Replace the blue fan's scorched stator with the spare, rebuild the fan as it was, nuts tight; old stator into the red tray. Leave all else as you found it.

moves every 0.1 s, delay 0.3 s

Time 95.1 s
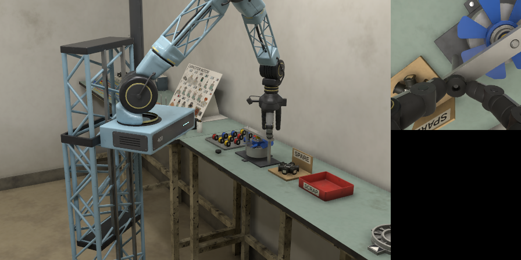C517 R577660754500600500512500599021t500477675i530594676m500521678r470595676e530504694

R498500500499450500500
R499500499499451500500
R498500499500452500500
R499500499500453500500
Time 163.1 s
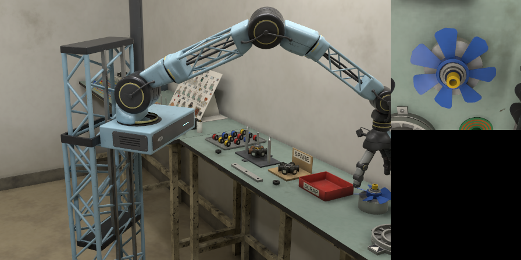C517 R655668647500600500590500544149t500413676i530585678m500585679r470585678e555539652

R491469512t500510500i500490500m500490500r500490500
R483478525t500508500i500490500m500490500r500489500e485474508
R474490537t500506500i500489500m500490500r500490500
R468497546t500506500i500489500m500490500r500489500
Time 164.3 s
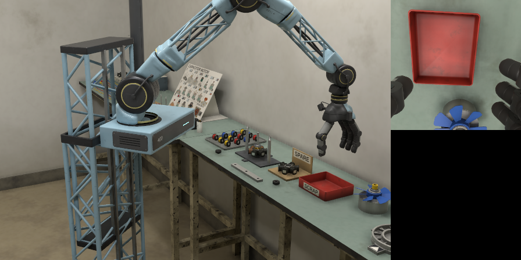C517 R627653688501600500590499544100t500436676i530559678m500560678r470559678e539512670

R463500554t500512500i500495500m500494500r500495500
R462500554t500502500i500501500m500500499r500501500
R462499554t500501500m500501500r500502500
R462500553i500503500m500503500
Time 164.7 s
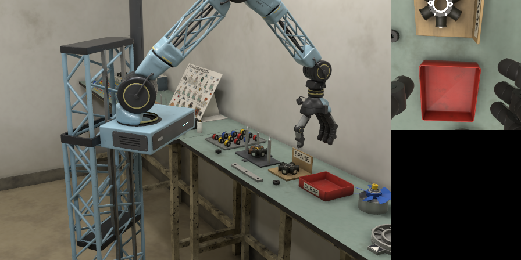C517 R611654711501600500590500544098t500437676i530558678m500558678r470558678e532505682

R463499553t500499499
R463500554
R462500554
R462500553
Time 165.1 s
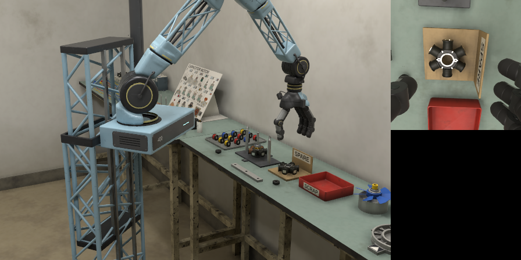C517 R595653734501600500590500544095t500440677i530558678m500558678r470558678e526500694

R462499552
R465500550501499500500
R468500546
R476500534
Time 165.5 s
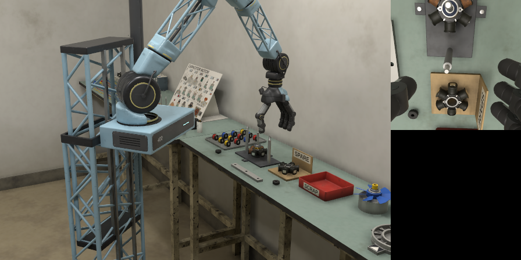C517 R579653757500600500590500544095t500440676i530558678m500558678r470558678e519499706

R484499523
R492500511
hold
hold
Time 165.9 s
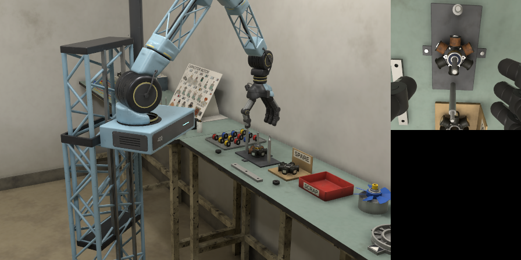C517 R568653774501600500589499545095t500440676i530558678m500558678r470558678e514498717

hold
hold
R501508498t500502500i500499500m500498500r500499500
R502518496500501500500t500503500m500499500
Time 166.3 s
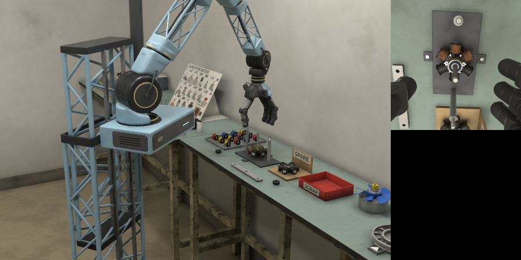C517 R566654776501600500589499545095t500440676i530558678m500558678r470558678e514499718

R503528495t500508500i500496500m500496500r500496500
R503534495t500500501i500500499m500499500r500499500
R501538496t500505500i500497500m500497500r500497500
R500539498t500497500i500501500m500501500r500500499
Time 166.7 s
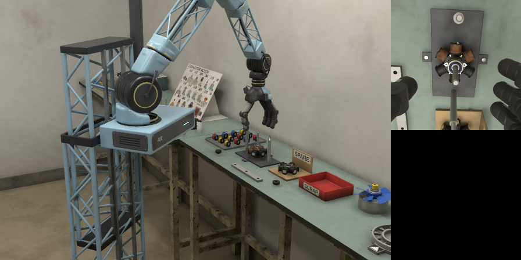C517 R567659775500600500590500544092t500441676i530558678m500557678r470558678e516500719

R500538500t500498500r500500499
R500535500i500501500m500501500r500501500
R500528500
R499519500
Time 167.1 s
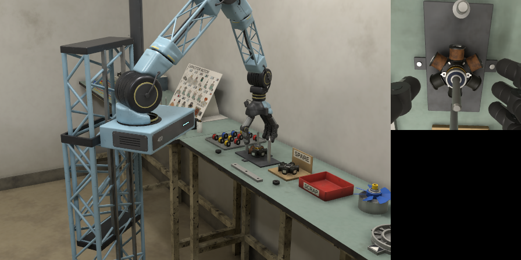C517 R567675774500600500590500544088t500444676i530556678m500555678r470555678e523509724

R500510500
R500503499
hold
hold
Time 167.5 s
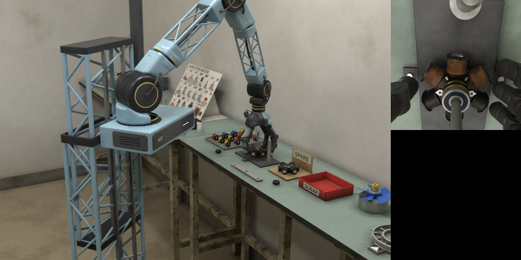C517 R567686774500600500590500544091t500442676i530556678m500556678r470557678e528516730

hold
hold
Rt500503500i500496500m500497500r500496500
Rt500505500i500495500m500495500r500495500
Ri500495500r500495500
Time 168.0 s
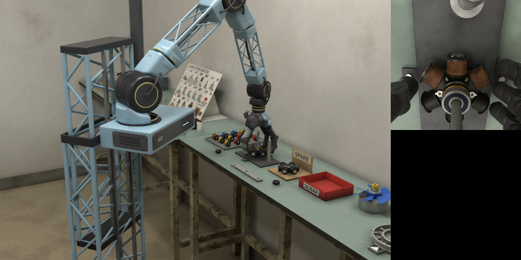C517 R568686774501600500590499544091t500442676i530556678m500556678r470557678e528517730

Rt500504500i500495500m500495500r500495500
Rt500504500i500495500m500495500r500495500
Rt500504500i500495500m500495500r500495500
Rt500505500i500495500m500495500r500495500
Rt500505500i500495500m500495500r500495500
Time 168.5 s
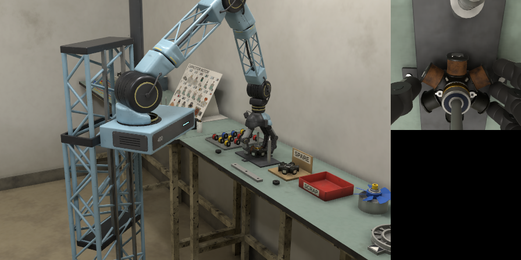C517 R568686774501600500590499544082t500446676i530551678m500551678r470551678e528517730

Rt500505500i500495500m500495500r500495500
Rt500499500i500495500m500495500r500495500
Rt500499500i500495500m500495500r500495500
Ri500501500m500495500r500501500
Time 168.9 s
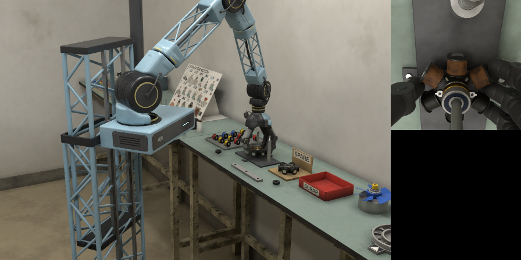C517 R568686774501600500590499544072t500450676i530546678m500546678r470546678e528517730

Rt500507499i500498500m500497500r500498500
Rt500521496i500491498m500491498r500491498
Rt500533492i500483497m500484497r500483497
Rt500534491i500481496m500481496r500482496
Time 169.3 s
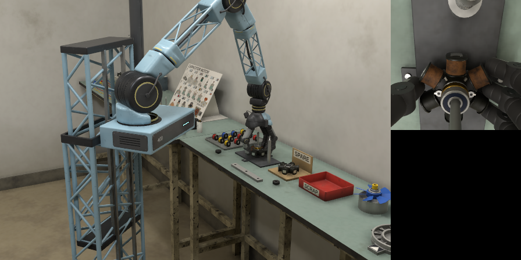C517 R568686774501600500590499544070t500450676i530543678m500543678r470543678e528517730

R500495500t500534491i500479496m500480496r500479496
R500488500i500479496m500480496
R500480500m500480496
R500475500
R500475500
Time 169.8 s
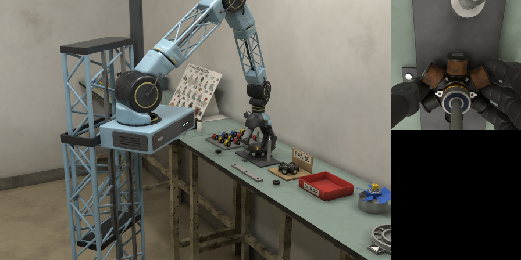C517 R568686774501600500590499544063t500456675i530542678m500542678r470542678e528517730

R500471500
R500471500
R499474500
R499477500
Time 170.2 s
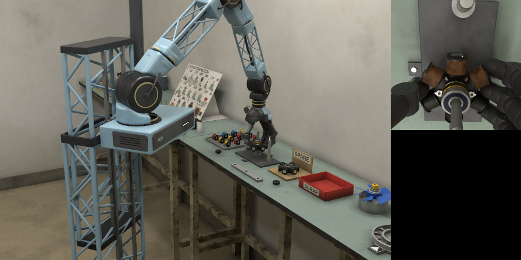C517 R568679774501600500590499544062t500455675i530541678m500541678r470541678e525512727

R500476500
R499473499
R499471499
R500473499
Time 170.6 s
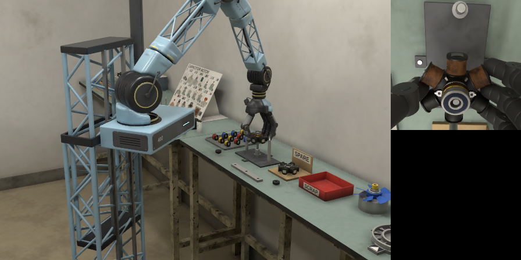C517 R568669774501600500590499544062t500455675i530541678m500541678r470541678e521506723

R501470498
R504473491500497501500
R509480481500491500500
R515490467500484500500
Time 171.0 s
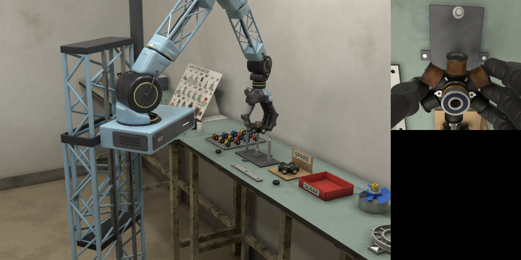C517 R568658774501600500590499544062t500455675i530541678m500541678r470541678e516500719

R521496454499478500500
R525500445499475500500
R526501443500474501500
R526500444500474501500
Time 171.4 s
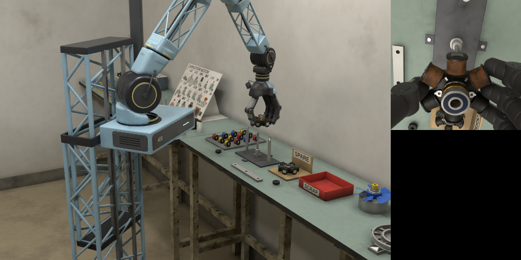C517 R571649766501600501583499555062t500455675i530541678m500541678r470541678e514496710

R526500444499474500500
R525501443499474500500
R526501442500474500500
R527500441500473500500
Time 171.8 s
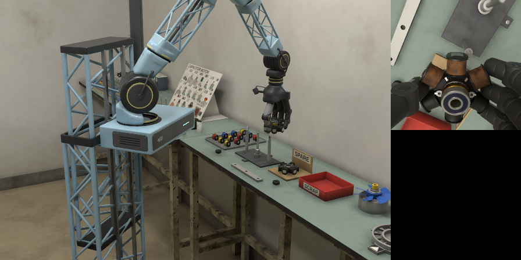C517 R582650743500600501557500582062t500455675i530541678m500541678r470541678e520496693

R527500441500472499500
R527500442499472499500
R527500441499473500500
R527500443499473500500
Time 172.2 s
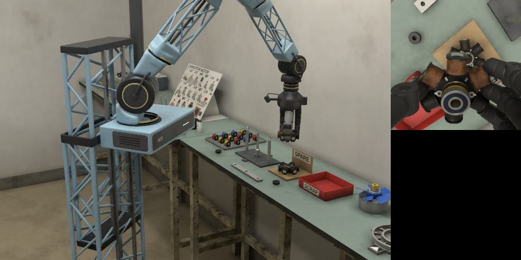C517 R592650718500600501521500598062t500455675i530541678m500541678r470541678e524498676

R524501447500475500500
R520500454500479500500
R515499466499484500500
R510500480499490499500
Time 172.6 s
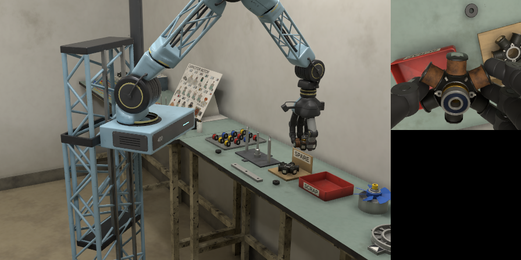C517 R604651693500600500480500598062t500455675i530541678m500541678r470541678e527503657

R504499491
R500499498500499500500
hold
R500499501
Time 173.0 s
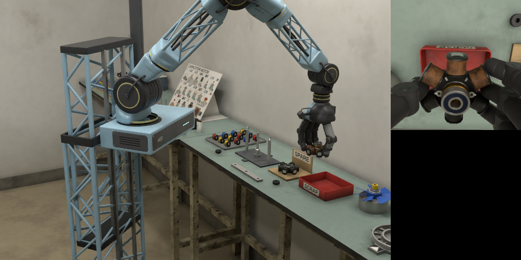C517 R610651678499600500457500590062t500455675i530541678m500541678r470541678e529507646

R502502502
R508510506
R515521510
R522531515500499499500
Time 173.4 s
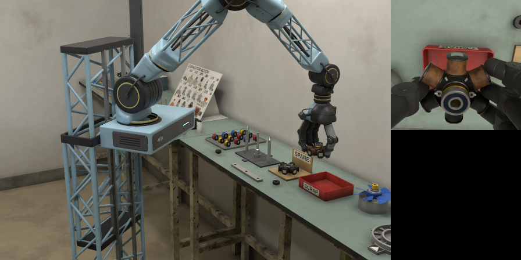C517 R611651678499600500456500590062t500455675i530541678m500541678r470541678e529507645

R523538515
R517540512
R510540507
R503539503
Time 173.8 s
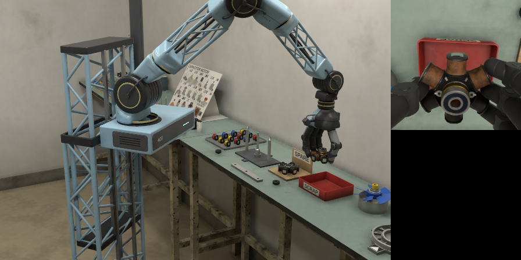C517 R617660681500600500455500589062t500455675i530541678m500541678r470541678e536514647

R500537500
R500530500
R500522500
R499516500500500500500
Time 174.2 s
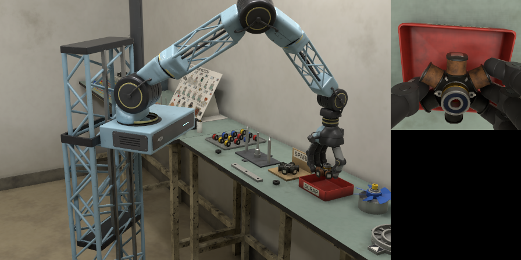C517 R622677685500600500455500589062t500455675i530541678m500541678r470541678e547527650

R499510499
R499505499
R500500500
hold
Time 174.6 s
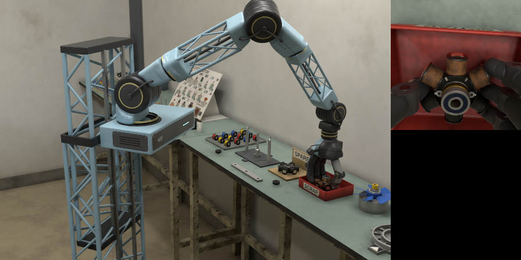C517 R622688685500600500455500589062t500455675i530541678m500541678r470541678e552533651

hold
Rt500521496i500487498m500488498r500488498
Rt500504500i500498500m500498500r500498500
R499500500t500499500i500501500m500501500r500501500
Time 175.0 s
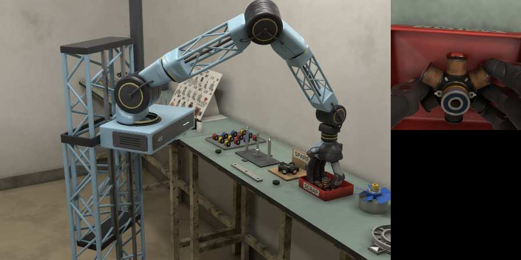C517 R622690685500600500455500589062t500455675i530541678m500541678r470541678e552534651

hold
Rt500500499i500501500m500501500r500501500
Rt500499500i500501500m500502500r500501500
Rt500496500i500504500m500505500r500504500
Rt500495500i500507500m500508500r500507500
Rt500495500i500505500m500508500r500505500
Rt500496500m500504500
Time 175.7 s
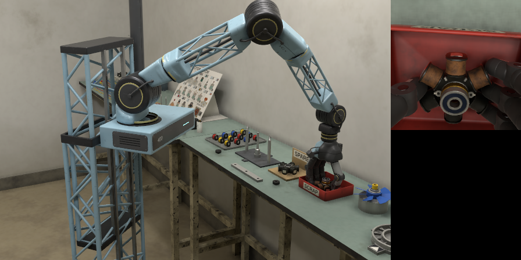C517 R621690685500600500455499589066t500453675i530543678m500542678r470543678e552534651

R500496500m500501500
R500487500t500500501m500499500
R500474499t500502500
R500461499
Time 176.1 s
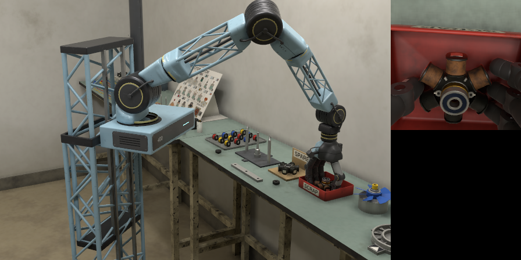C517 R621690685500600500455500589078t500448676i530548678m500549678r470548678e552534651

R499453501m500499500
R496453504500498500500
R492459510500496500500
R485472519500493501500
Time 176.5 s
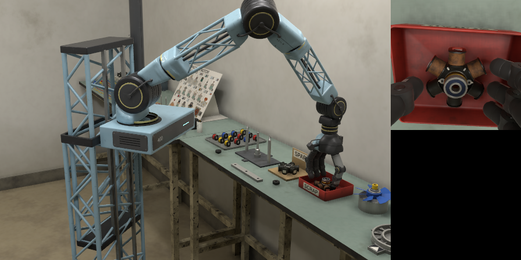C517 R622680685500600500455500589077t500448676i530548678m500549678r470548678e548528650

R477484530500489501500
R471494538500485501500
R467498542500483500500
R465500544500483500500
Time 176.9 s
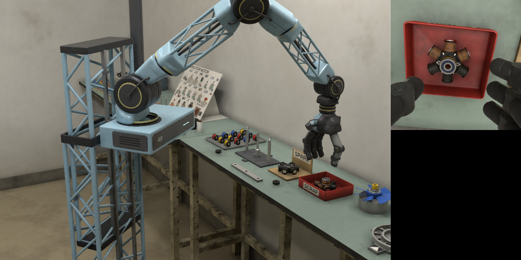C517 R618663689500600500450500587076t500449676i530548678m500549678r470548678e540517651

R464500545500483501500
R467500541500484501500
R472500534500487500500
R480500525501490500500
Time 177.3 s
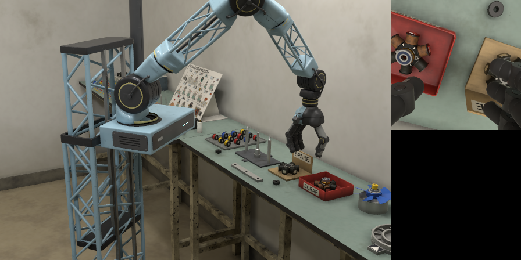C517 R605661707500600500431500573076t500449676i530548678m500549678r470548678e537512658

R488500516501494501500
R494500507500497501500
hold
hold
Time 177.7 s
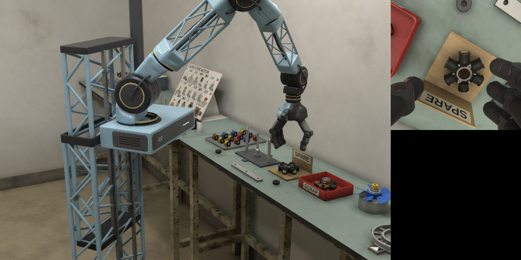C517 R593661721500600500418500557076t500449676i530548678m500549678r470548678e536509665

hold
hold
R502506505t500499500i500501500m500501500r500501500
R504514509t500496500i500505500m500504500r500505500
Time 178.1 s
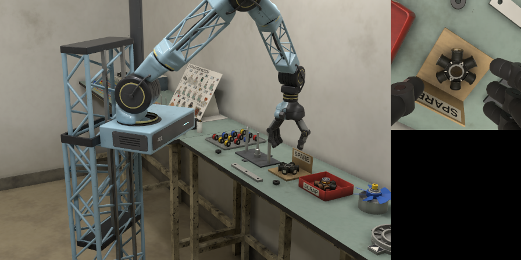C517 R592661723500600500417500555076t500449676i530548678m500549678r470548678e536509665

R504523511t500493500i500507500m500507500r500507500
R503528509t500494500
R501530505
R501531502
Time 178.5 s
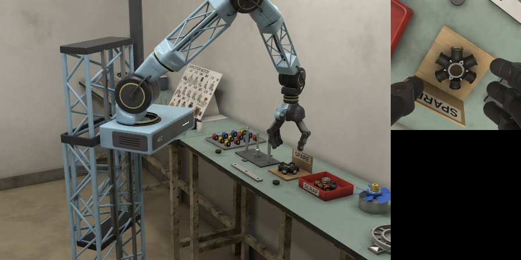C517 R593664725499600500417500555078t500448676i530549678m500549678r470549678e538511667

R500531500
R500529500
R500524500
R500518499
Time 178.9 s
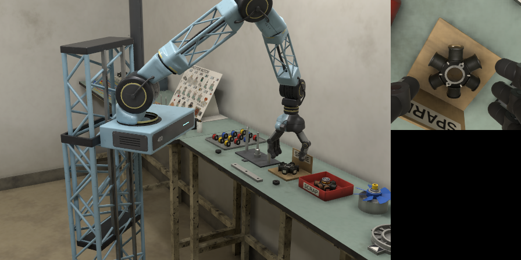C517 R594677728499600500417499555089t500443676i530555678m500555678r470555678e545519671

R500510500
hold
hold
R499499499
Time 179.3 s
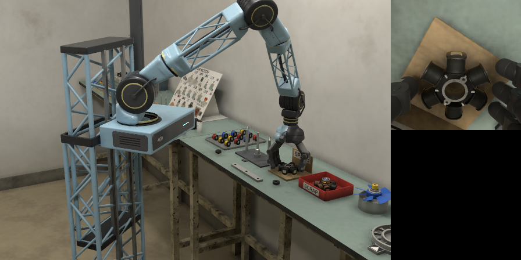C517 R594687728499600500417500555089t500443676i530555678m500555678r470555678e550525674

Rt500502500i500498500m500498500r500498500
Rt500506500i500495500m500495500r500495500
hold
Rt500505500i500495500m500495500r500495500
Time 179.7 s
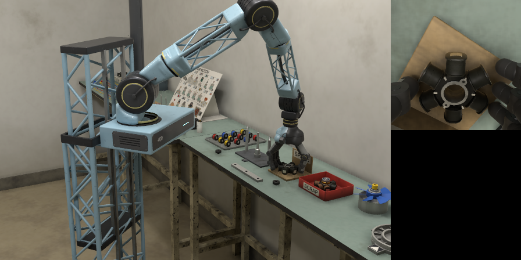C517 R594688728500600500417500555089t500443676i530555678m500555678r470555678e550526675

Rt500505500i500495500m500495500r500495500
Rt500505500i500495500m500495500r500495500
R500500500t500505500i500495500m500495500r500495500
Rt500499500i500495500m500495500r500495500
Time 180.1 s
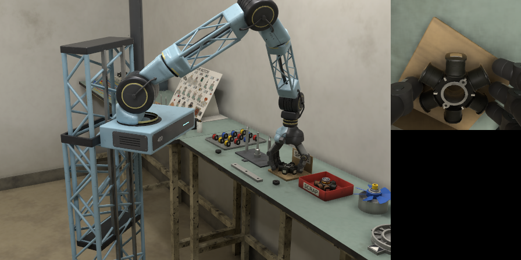C517 R593688728500600500417500555080t500448676i530550678m500551678r470550678e550526675

Ri500495500m500495500r500495500
Rt500498500i500495500m500495500r500495500
Ri500495500m500495500r500495500
Ri500495500m500495500r500495500
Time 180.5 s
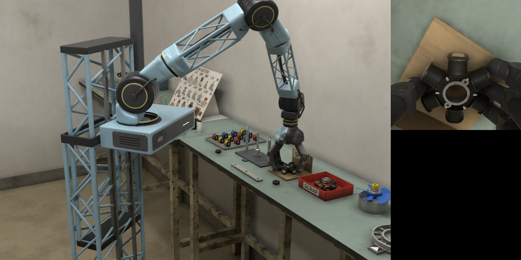C517 R594688728500600500417500555071t500451676i530545678m500546678r470545678e550526675

Ri500501500m500495500r500501500
Ri500501500m500495500r500501500
Rt500504500i500498500m500498500r500498500
Rt500514499i500492499m500493499r500492499
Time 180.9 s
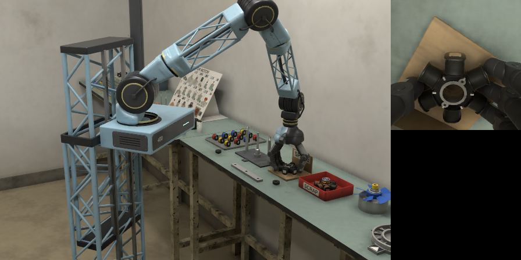C517 R593688728500600500417500555070t500448676i530540678m500541678r470540678e550526675

Rt500524497i500487498m500489498r500487498
Rt500526495i500487497m500486497r500487497
R500498500t500526495i500485497m500485497r500485497
R500489500m500485497
R500476500i500485497
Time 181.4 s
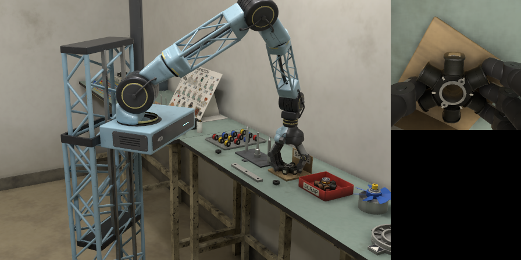C517 R594688728500600500417500555065t500451676i530539678m500539678r470539678e550526674

R500460500
R499447500
R499442500500502500500
R497443503500505500500
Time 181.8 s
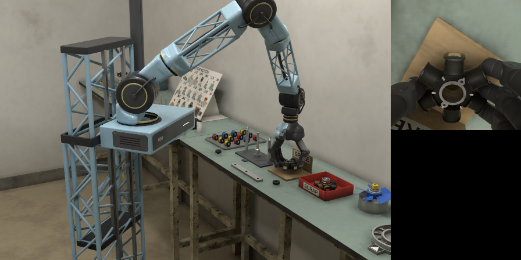C517 R594682728500600500417500555063t500452676i530538678m500538678r470538678e548523673

R494455511500514500500
R489470519501524501500
R485485527501533501500
R483495530500539501500
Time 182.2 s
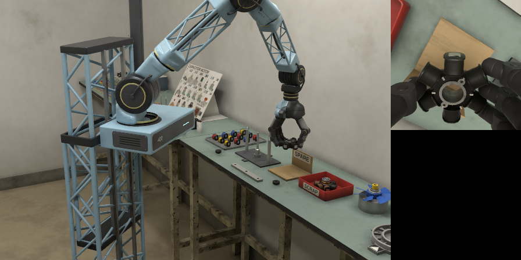C517 R593659729500600500420500560063t500452676i530538678m500538678r470538678e537510669

R482499532500541500500
R482499532500541500500
R481498532500542500500
R481499532500542500500
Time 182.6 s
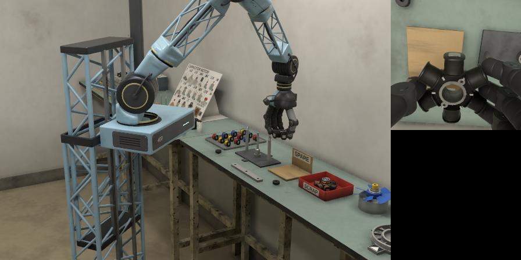C517 R587653740500600500459500591063t500452676i530538678m500538678r470538678e530503679

R481499533500542500500
R481499532501542500500
R481499532501542500500
R481499531500541500500
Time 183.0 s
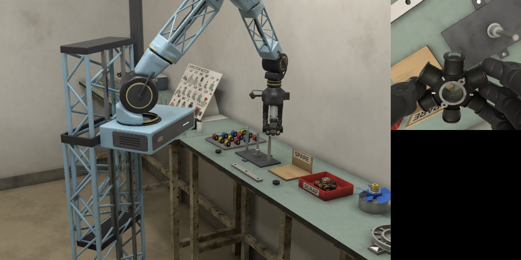C517 R579653754500600500520500598063t500452676i530538678m500538678r470538678e524500695

R483500529500537500500
R485501525501532500500
R490507516501522500500
R495511509500512500500
